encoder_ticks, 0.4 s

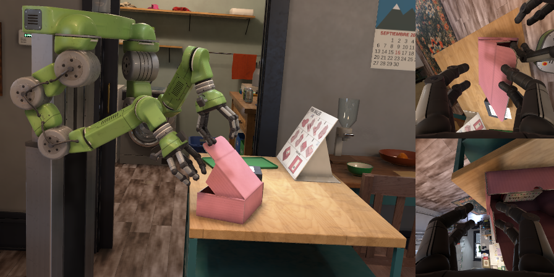R joints -15 -60 76 104 21 -96 -46, 457 -133 979, 67 4 -75, 1 100 6, 39, tips 18 -28 146, 18 28 147, -18 27 146, -18 -28 146. L joints -37 1 84 51 50 -155 95, 508 -53 1092, 41 0 -91, -91 0 -41, 57, tips 18 36 147, 18 -36 147, -18 -36 147, -18 36 146. Torso joints 690. Base. Camera 976 -1470 1364, -34 92 -18, 93 35 6
1876,1370,2914,3236,2285,959,1527,39,18,-28,146,18,28,147,-18,27,146,-18,-28,146,1622,2055,3002,2633,2622,279,3124,57,18,36,147,18,-36,147,-18,-36,147,-18,36,146,690,0,0,2048

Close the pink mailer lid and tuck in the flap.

2073,1585,3154,2789,2794,466,1665,40,18,-27,146,18,28,147,-18,27,146,-18,-27,146,1622,2056,3000,2633,2622,280,3124,57,18,37,147,18,-37,147,-18,-36,147,-18,36,146,690,0,0,2048
